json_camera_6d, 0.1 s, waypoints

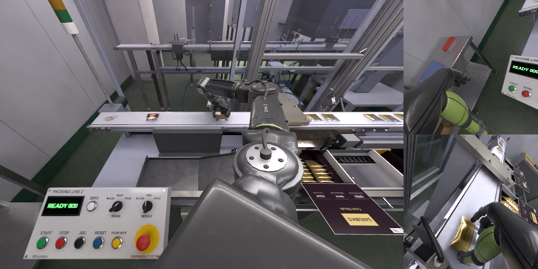R 117 -111 799, 0 70 71, 100 -2 2, 45, tips 15 6 124, 15 87 125, 6 43 69, -10 41 61, -21 40 56. L -497 224 151, 0 71 71, 83 40 -40, 96, tips 15 12 123, 21 -106 124, 4 -106 125, -13 -107 122, -28 -104 102. Base. Head -56 45. Camera 626, 0 -71 -71
{"right": {"position": [0.117, -0.111, 0.799], "rotation": [-0.027, -0.712, 0.702, 1.000, -0.021, 0.017], "gripper": 0.045, "thumb": [0.015, 0.006, 0.124], "index": [0.015, 0.087, 0.125], "middle": [0.006, 0.043, 0.069], "ring": [-0.010, 0.041, 0.061], "little": [-0.021, 0.040, 0.056]}, "left": {"position": [-0.497, 0.224, 0.151], "rotation": [0.561, -0.587, 0.584, 0.828, 0.396, -0.397], "gripper": 0.096, "thumb": [0.015, 0.012, 0.123], "index": [0.021, -0.106, 0.124], "middle": [0.004, -0.106, 0.125], "ring": [-0.013, -0.107, 0.122], "little": [-0.028, -0.104, 0.102]}, "base": [0.000, 0.000, 0.000], "head": [-0.976, 0.785]}

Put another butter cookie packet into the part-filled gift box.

{"right": {"position": [0.148, -0.110, 0.800], "rotation": [-0.039, -0.709, 0.704, 0.999, -0.029, 0.026], "gripper": 0.031, "thumb": [0.015, 0.010, 0.124], "index": [0.015, 0.085, 0.126], "middle": [0.006, 0.043, 0.069], "ring": [-0.010, 0.041, 0.061], "little": [-0.021, 0.039, 0.057]}, "left": {"position": [-0.497, 0.224, 0.152], "rotation": [0.561, -0.587, 0.584, 0.828, 0.397, -0.396], "gripper": 0.096, "thumb": [0.015, 0.012, 0.123], "index": [0.021, -0.106, 0.124], "middle": [0.004, -0.106, 0.125], "ring": [-0.013, -0.107, 0.122], "little": [-0.028, -0.104, 0.102]}, "base": [0.000, 0.000, 0.000], "head": [-0.973, 0.785]}
